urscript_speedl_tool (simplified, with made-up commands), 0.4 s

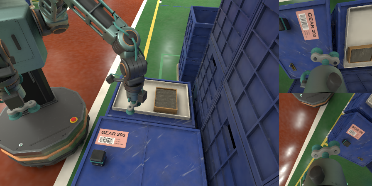R -319 377 310, 0 100 0, 81 0 59, 40. L -10 486 433, 0 100 0, 50 0 87, 40. Camera 1137, 2 69 73, 100 -3 0

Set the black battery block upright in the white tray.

right: speedl(in_tool([0.000, 0.000, 0.000, 0.00, 0.00, 0.00]), a=5)
right: rq_move(0)
left: speedl(in_tool([0.030, -0.235, 0.000, 0.01, 0.00, 0.23]), a=5)
left: rq_move(0)
